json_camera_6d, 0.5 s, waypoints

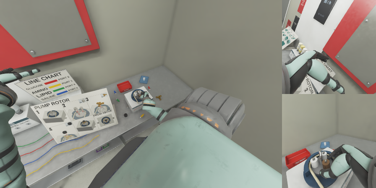R -8 13 759, -61 7 79, 58 -64 50, 23, tips 13 15 104, 13 64 105, 5 37 62. L -397 -77 317, 9 -63 77, 99 1 -11, 81, tips 13 10 103, 18 -89 104, 3 -89 105. Base. Head -45 52. Camera 724, 0 -62 -79
{"right": {"position": [-0.008, 0.013, 0.759], "rotation": [-0.541, -0.765, -0.350, 0.582, -0.640, 0.502], "gripper": 0.023, "thumb": [0.013, 0.015, 0.104], "index": [0.013, 0.064, 0.105], "middle": [0.005, 0.037, 0.062]}, "left": {"position": [-0.397, -0.077, 0.317], "rotation": [-0.058, -0.775, -0.629, 0.994, 0.012, -0.107], "gripper": 0.081, "thumb": [0.013, 0.010, 0.103], "index": [0.018, -0.089, 0.104], "middle": [0.003, -0.089, 0.105]}, "base": [0.000, 0.000, 0.000], "head": [-0.784, 0.903]}

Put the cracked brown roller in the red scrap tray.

{"right": {"position": [-0.007, 0.013, 0.759], "rotation": [-0.544, -0.769, -0.335, 0.589, -0.635, 0.501], "gripper": 0.011, "thumb": [0.013, 0.026, 0.104], "index": [0.013, 0.054, 0.105], "middle": [0.005, 0.037, 0.061]}, "left": {"position": [-0.397, -0.077, 0.317], "rotation": [-0.058, -0.775, -0.629, 0.994, 0.012, -0.107], "gripper": 0.081, "thumb": [0.013, 0.010, 0.103], "index": [0.018, -0.089, 0.104], "middle": [0.003, -0.089, 0.105]}, "base": [0.000, 0.000, 0.000], "head": [-0.782, 0.901]}
